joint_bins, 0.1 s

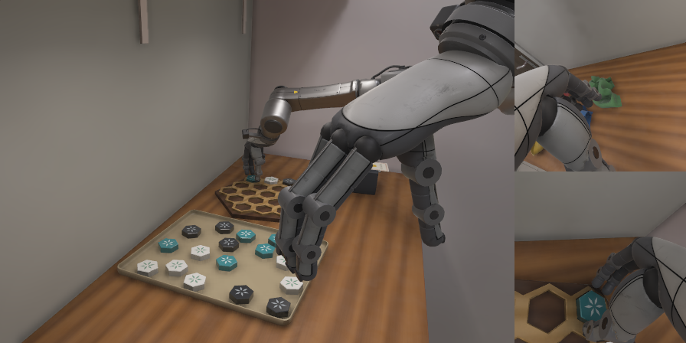R joints 3 79 -8 49 -127 57 -119, 399 -903 39, 0 0 -100, 5 -100 0, 45, tips 14 20 135, 26 81 136, 7 81 136, -10 44 71. L joints 87 41 -64 119 61 -98 92, 613 5 351, 0 0 -100, -100 0 0, 104, tips 9 10 133, 25 -112 135, 6 -113 135, -11 -113 131. Torso joints 778. Base. Camera 793 254 514, -31 -88 -36, -95 32 4

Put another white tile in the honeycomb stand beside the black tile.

125 130 129 131 131 127 126 118 128 126 128 128 130 128 128 130 128 128 128 128 128 128 128 128 128 128 128 255 128 128 128 128 128 128 128 128 128 128 128 128 128 128 128 128
